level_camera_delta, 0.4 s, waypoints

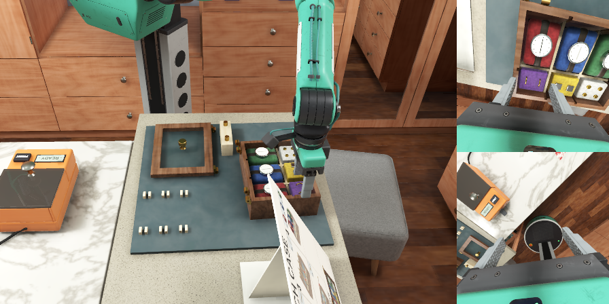R -576 449 925, 0 100 0, -84 0 54, 110. L 180 709 711, 1 100 0, -11 0 99, 64. Base. Camera 796, 1 66 75, 100 -1 0

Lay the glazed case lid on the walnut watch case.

R500500500500500500500 L448486533500501500497 B500500500
